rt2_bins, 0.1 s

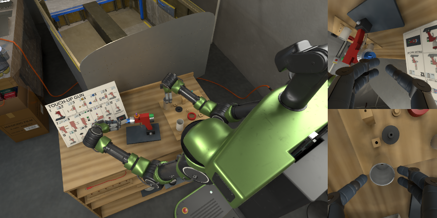R 689 -36 1006, 0 0 -100, -94 35 0, 56, tips 0 -37 145, 12 36 146, -12 36 146. L 633 345 1075, 27 -80 -54, 86 45 -25, 11, tips 0 15 146, 12 -13 146, -12 -13 147. Base. Camera -84 457 2066, 52 -32 -79, -53 -85 -1

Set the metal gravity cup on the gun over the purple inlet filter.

0 128 128 125 128 128 128 141 128 128 128 128 128 128 128 128 128 128 128 128 128 128 128 232 128 128 128 128 128 128 128 128 128 128 128 128
